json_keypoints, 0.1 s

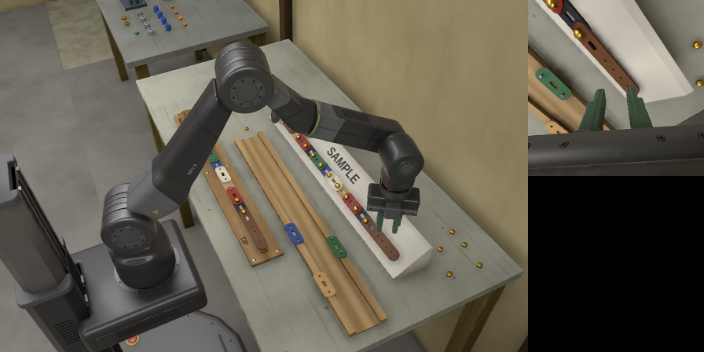R 614 -217 110, 0 0 -100, 82 -58 0, 25. Base. Camera 83 -791 1020, 26 67 -70, 91 -41 -5
{"arm": {"points": [614.1, -217.3, 230.0, 595.8, -203.8, 110.0, 632.6, -229.7, 110.0]}, "base": [0.0, 0.0, 0.000]}

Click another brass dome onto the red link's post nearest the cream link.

{"arm": {"points": [650.7, -258.3, 231.0, 633.0, -245.3, 110.9, 669.8, -271.2, 111.1]}, "base": [0.0, 0.1, 0.000]}
